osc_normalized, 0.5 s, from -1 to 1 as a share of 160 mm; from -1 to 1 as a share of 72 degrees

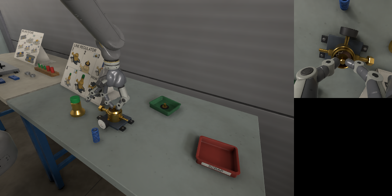R 464 -244 87, 0 0 -100, 16 99 0, 12, tips 0 -20 175, 30 123 158, 0 15 177, -30 123 158. Base. Camera -55 -491 441, 86 16 -49, 21 -98 5

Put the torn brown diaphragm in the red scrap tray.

[0.001, -0.001, 0.013, 0.000, 0.000, -0.020, 1.00, 0.000, 0.039, -0.011, 0.000, -0.072, 0.052, 0.000, -0.056, -0.024, 0.000, -0.076, 0.050, 0.000, 0.000, 0.000]
